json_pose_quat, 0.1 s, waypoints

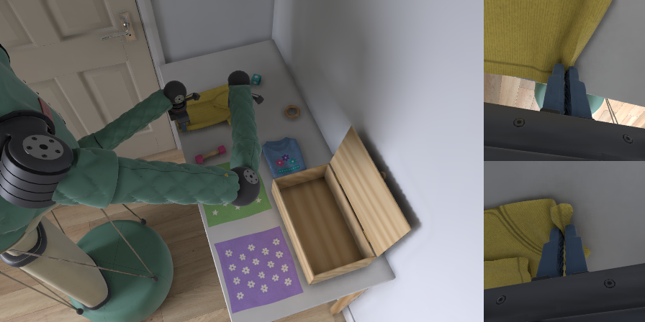R 779 -25 823, -3 -3 -100, -63 -77 4, 5. L 569 89 803, -2 -8 -100, -24 -97 8, 4. Base. Camera 181 -830 2155, 31 41 -86, 79 -61 -1
{"right": {"position": [0.779, -0.025, 0.823], "rotation": [0.020, 0.942, -0.336, -0.008], "gripper": 0.005}, "left": {"position": [0.569, 0.089, 0.803], "rotation": [0.040, 0.992, -0.122, -0.007], "gripper": 0.004}, "base": [0.000, 0.000, 0.000]}

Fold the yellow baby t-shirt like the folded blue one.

{"right": {"position": [0.784, -0.009, 0.846], "rotation": [0.043, 0.962, -0.271, -0.018], "gripper": 0.007}, "left": {"position": [0.570, 0.093, 0.813], "rotation": [0.079, 0.989, -0.121, -0.010], "gripper": 0.005}}
